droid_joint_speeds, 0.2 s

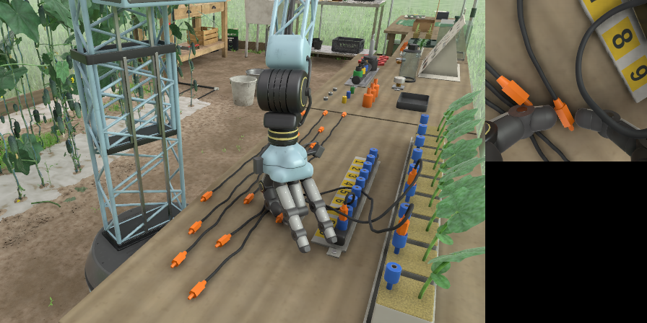R joints -17 76 -32 93 -103 -29 132, 741 -91 7, 9 -3 -100, 96 -27 10, 19, tips 0 -23 158, 30 126 156, 0 20 160, -30 125 157. Torso joints 755. Base. Camera 1194 -621 495, -66 60 -45, 67 74 1

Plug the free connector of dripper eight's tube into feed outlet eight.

[0.00, 0.00, 0.00, 0.00, 0.00, 0.00, 0.00, 0.93, 0.000, 0.024, 0.001, 0.000, -0.009, 0.004, 0.000, -0.022, 0.000, 0.000, 0.000, 0.000, 0.000, 0.000, 0.000, 0.00]
